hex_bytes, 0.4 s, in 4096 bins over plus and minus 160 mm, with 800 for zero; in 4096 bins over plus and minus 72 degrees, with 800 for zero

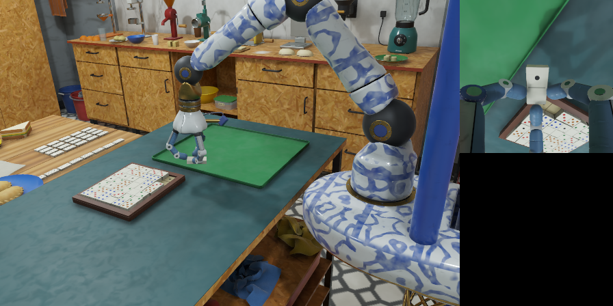R -132 484 1011, -6 100 -1, -43 -4 -90, 27, tips 0 -23 133, 20 12 133, -15 9 130. Base. Camera 546, -2 42 91, 100 5 0

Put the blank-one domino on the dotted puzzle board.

62FA7386C7FA7E2349EA6800800800800800800800800800800800800
